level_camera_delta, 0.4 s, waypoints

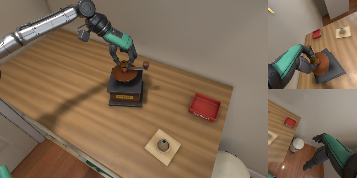R 243 298 0, 0 100 0, 70 0 71, 96, tips 15 -12 123, 21 106 124, 4 106 125, -13 107 122, -28 104 102. L -53 413 467, -1 100 1, -100 -1 8, 19, tips 15 -31 124, 24 -65 125, 5 -65 125, -9 -40 60, -21 -39 54. Base. Camera 1429, -2 78 63, 100 3 0

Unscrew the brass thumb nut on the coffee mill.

R500500501 L501502500500405499485t503475491i498513496m500511495r500499497l500499498 B500500500
